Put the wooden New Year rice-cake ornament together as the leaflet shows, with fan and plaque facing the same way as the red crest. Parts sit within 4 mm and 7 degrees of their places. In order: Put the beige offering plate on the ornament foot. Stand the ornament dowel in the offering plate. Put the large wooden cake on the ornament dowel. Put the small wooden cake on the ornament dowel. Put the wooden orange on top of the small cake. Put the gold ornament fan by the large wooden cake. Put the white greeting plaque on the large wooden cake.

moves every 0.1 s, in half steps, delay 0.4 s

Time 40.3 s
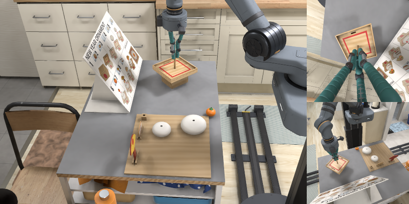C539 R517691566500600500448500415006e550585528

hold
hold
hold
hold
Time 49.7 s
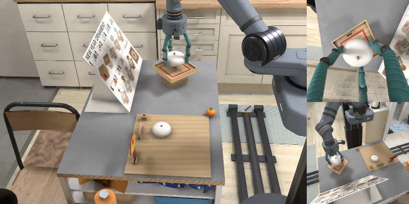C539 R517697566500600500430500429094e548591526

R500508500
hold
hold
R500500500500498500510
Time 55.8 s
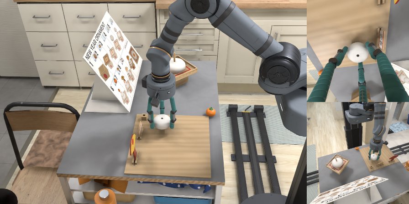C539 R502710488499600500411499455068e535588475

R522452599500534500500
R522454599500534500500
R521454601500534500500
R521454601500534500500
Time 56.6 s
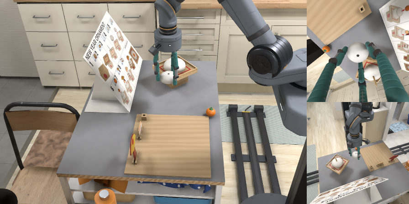C539 R510689531500600499400500501068e546581499

R520476597500518500500
R518490588500510500500
R512508559e503526541
R506520527
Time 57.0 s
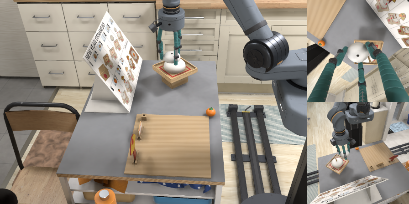C539 R514680550500600500402500522068e549581508

R501516506
hold
hold
hold
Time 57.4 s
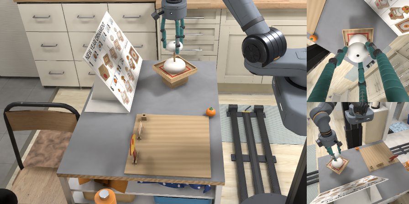C539 R517680566500600499404501529068e550585521

R500508500
R498514500
R498514500
R500512502
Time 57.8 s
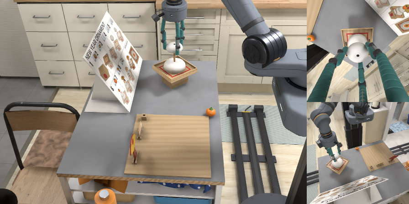C539 R517681566500600500404500528068e550587521

R500512500
R500514500
R500520500
R500528500
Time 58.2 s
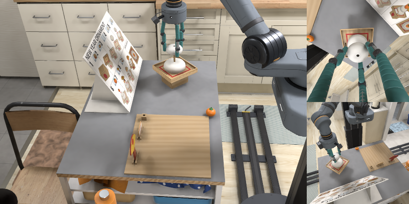C539 R517684566500600500404500528068e549588522

R500534498
R500534500
R500528500
R500520500
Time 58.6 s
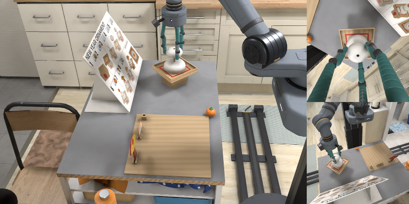C539 R517687566500600499404500528068e549589522

hold
hold
R500500500
hold
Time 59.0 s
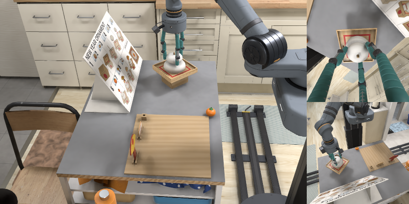C539 R517694566500600500404500528068e548593524

R500500500500500500511
hold
hold
hold
R500498500
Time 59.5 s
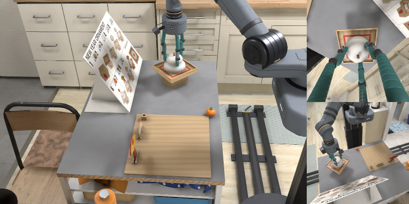C539 R517695566500600500404500528068e548593524

R500484500
R503466496
R512448480
R523444457500500500494
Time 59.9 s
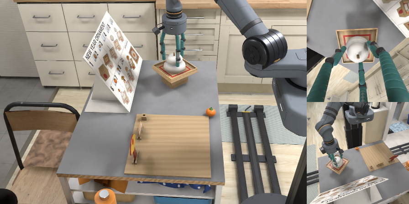C539 R517695566500600500404500528079e548593524

R534466429
R544494410500500500489
R547518404
R546528406498500498496
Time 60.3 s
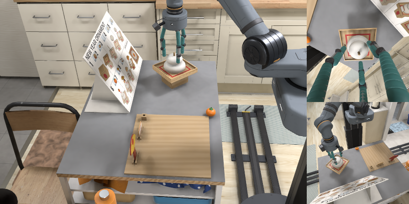C539 R518688565500600500404500528079e549588521

R546536408
R546538410498500498495
R546540410
R546542410498500498493
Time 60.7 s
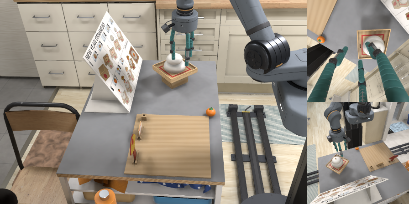C539 R527685548499600501404499528068e556579506

R546542410
R543544414
R540546422
R533546435
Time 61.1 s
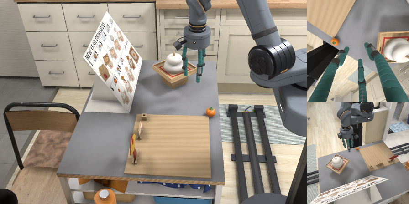C539 R537693528499600500404499528060e560575495

R521540457e495522493
R510532479
R503518494
hold
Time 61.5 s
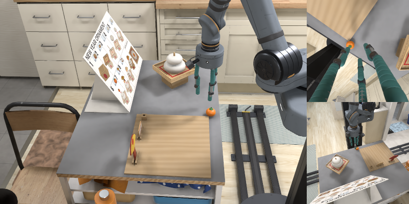C539 R546703510499600500404499528053e562576488

hold
hold
R500512500
R500526500500500500493
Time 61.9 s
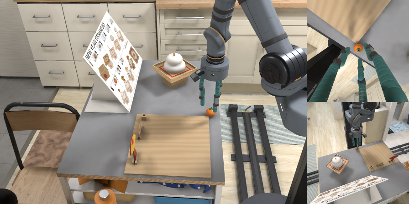C539 R549710504500600500404500528053e561580489

R500538502
R500540502
R500536500
R500526500
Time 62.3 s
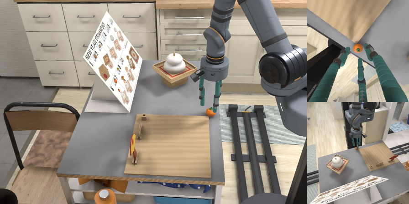C539 R549712504500600500404500528053e560582490

R500514498
R500504500
hold
R500500500500500500460
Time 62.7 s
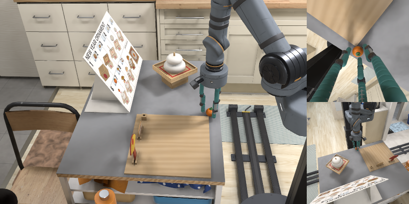C539 R549719504500600499404500528047e557587494

R500500500500500500460
R500500500500500500460
R500500500500500500460
R500500500500500500490
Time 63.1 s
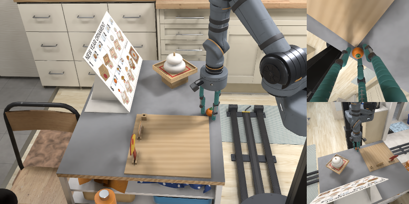C539 R550721504500600500404500528046e557588495

R500500500500500500490
R500500500500500500490
hold
hold
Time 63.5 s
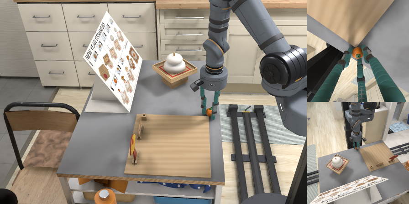C539 R550721504500600500404500528036e557588495

hold
R500482502
R497464508
R485448528e517466474
R473440550502500498500e514470480
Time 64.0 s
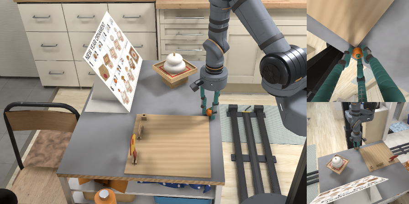C539 R549721504500600500404500528035e557588495

R464436569e508474491
R460438580505500497500e497480504
R457440584507500497500e492486509
R457442584507500497500e489490516
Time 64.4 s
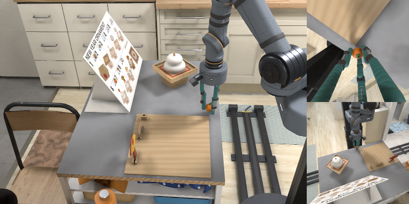C539 R548714507500600500404500528035e559583492

R455444586507500497500
R455444588507500497500
R455444588507500497500
R455446588507500497500
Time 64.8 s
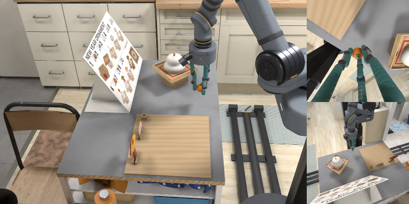C539 R540701523502600503404501528035e559579491

R454448590507500497500
R455454588507500497500
R455466586
R461480576
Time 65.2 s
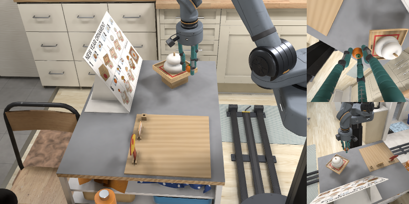C539 R530688540505600507404503528035e556578497

R473502554
R487518528
R495518507
R498506500
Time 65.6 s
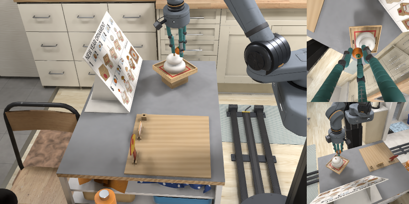C539 R520678559508599511404504529035e550582508

hold
hold
R502506502
R502510502
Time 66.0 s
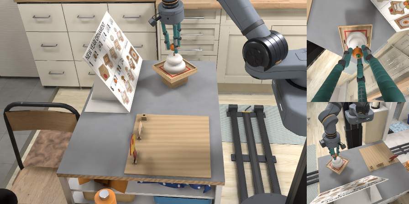C539 R516680566507599511404504529035e547587514

R500512500
R500510500
R500510500
R500510500
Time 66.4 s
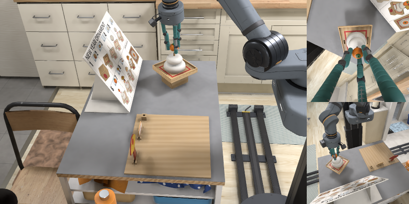C539 R516681566507599511404504528035e547587515

R500512500
R500514500
R502514498
R502512498
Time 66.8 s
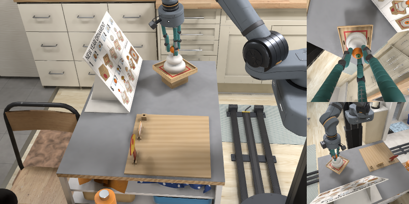C539 R517683566507599511404504528035e547588515

hold
hold
hold
R498500500500500500511
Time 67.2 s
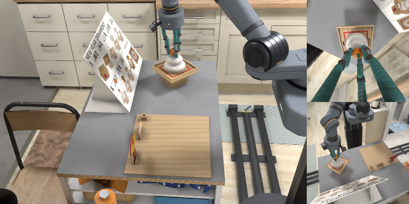C539 R517686566507599511404504529035e546589515

hold
R500500500
hold
hold
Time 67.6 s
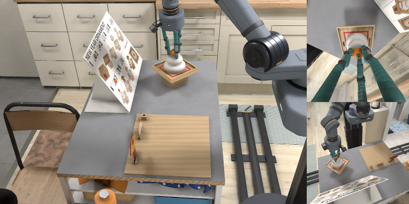C539 R517687566507599511404503528035e546589515

hold
R500490500
R500474500
R497450491
R492430474
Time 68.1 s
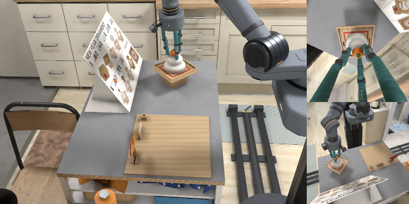C539 R517687566507599511404503529047e546589515

R480432448
R469454420498498498500
R462480398496496497496
R459500394496496499500
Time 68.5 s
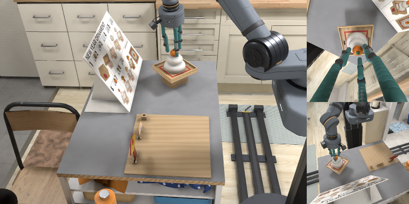C539 R517681565507599512404503528047e547587514

R459510394496496501500
R461516396494496501500
R461518394494496499497
R461520394494496499500
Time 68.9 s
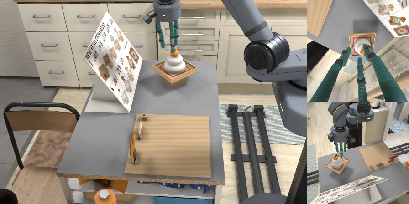C539 R510671547507599511404504527044e547580499

R459520394494494501500
R461520396496494501500
R461520396496496501496
R459520394494496499500
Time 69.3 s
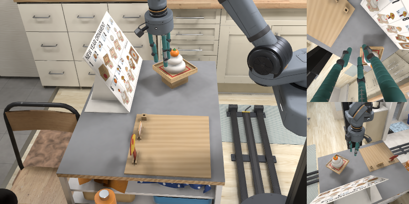C539 R503674527506599508403504524040e544579489

R459518396494494499500
R459518396494494501500
R461520396494496501494
R461520394496496501500
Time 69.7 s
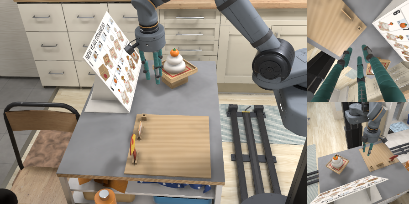C539 R495678504506600505402505520036e540580478

R461522396496496501500
R459524396496496501500
R462526402
R465532409498498502500
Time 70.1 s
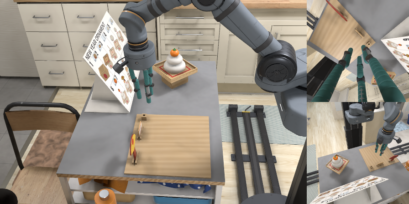C539 R486682481507600502402506517032e535584467

R473534433
R484532461
R492522486
R498510498
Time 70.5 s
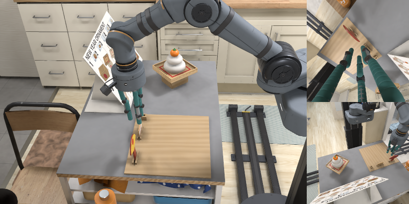C539 R478688456507600500401507514030e527593454

hold
hold
hold
R500510500e501510494
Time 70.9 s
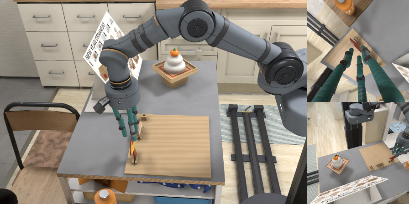C539 R475694449507600500401507513030e525597451

R500520500500498500492
R502530498500496502500
R504534499502496502500
R504530501
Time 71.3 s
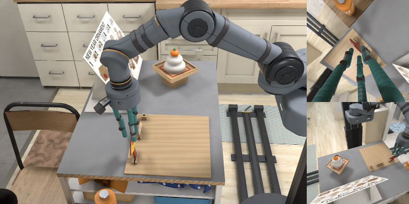C539 R475694448506600499401506513030e525596451

R502520500500498500500
R502512500
hold
hold
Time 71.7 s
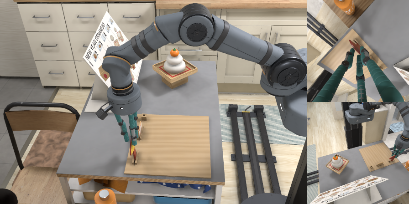C539 R476700448506600499401506511022e525599450

R500498500500500500478
hold
hold
hold
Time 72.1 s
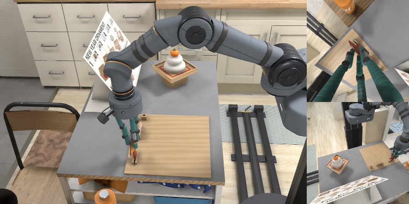C539 R476703448506600499401506511022e524601450

hold
hold
hold
hold
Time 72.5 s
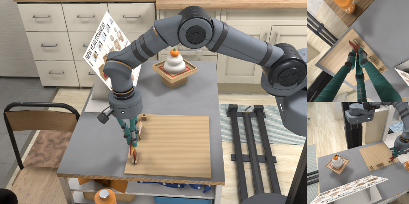C539 R476703448506600499401506511010e524601450

hold
hold
R498482500
R501464504
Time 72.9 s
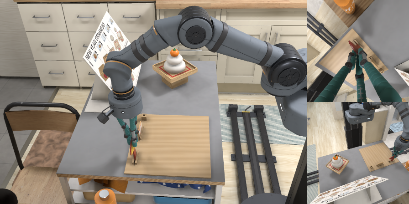C539 R476703448506600499401506511008e524601450

R515452531500496502500
R530450560500490500500
R541458582500476500500
R547472595500458498500
R550480602500438500500
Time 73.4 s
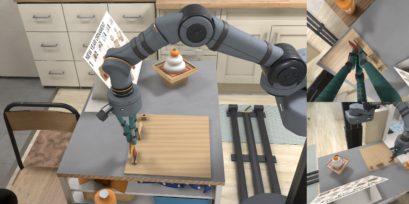C539 R476698449506600500401506510008e527596451

R550482602502426500500
R550484602502420500500
R550484602500416500500
R548486601500416498500
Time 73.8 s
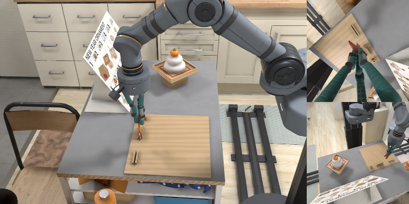C539 R483690465504600500400504492008e532588459

R548486601500416498500
R550486602500416500500
R550486602500416500500
R550486602498416498500
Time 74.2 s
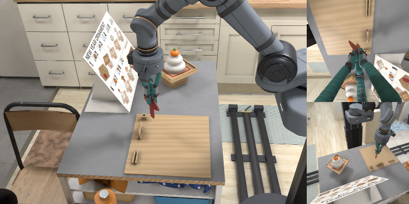C539 R493686487502600502421503438008e540580471

R548486601498416498500
R548488601498418498500
R550488600500422500500
R550488602500432500500
